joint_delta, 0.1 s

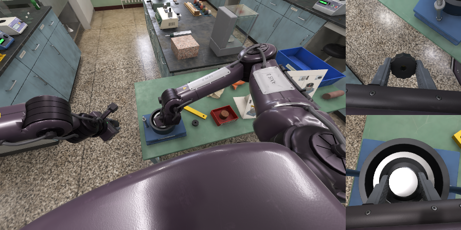R joints 85 34 -112 120 -61 -44 -19, 439 -82 117, 49 6 -87, 13 -99 0, 51. L joints 115 49 -123 136 -59 -25 104, 430 148 219, 47 -10 -88, -82 -43 -39, 42. Torso joints 778. Base. Head -20 59. Camera 120 -23 693, 48 -18 -86, -35 -94 0

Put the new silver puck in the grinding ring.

R492500494492516494486515 L500500500500500499500491 B500500500
